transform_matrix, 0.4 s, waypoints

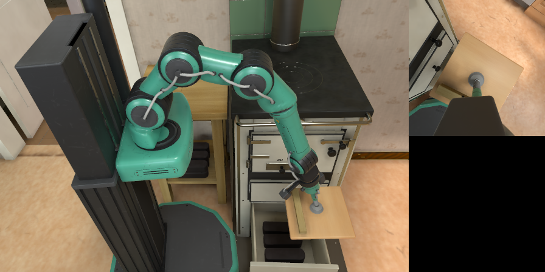R 546 -44 580, 32 2 -95, 46 -88 14, 0. Camera 213 -630 1493, -3 74 -68, 100 -3 -8
matrix: 0.826 0.462 0.322 0.546 0.484 -0.875 0.016 -0.044 0.289 0.142 -0.947 0.580; gripper: 0.000

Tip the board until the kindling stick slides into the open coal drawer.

matrix: 0.824 0.462 0.328 0.547 0.484 -0.875 0.016 -0.044 0.294 0.146 -0.945 0.569
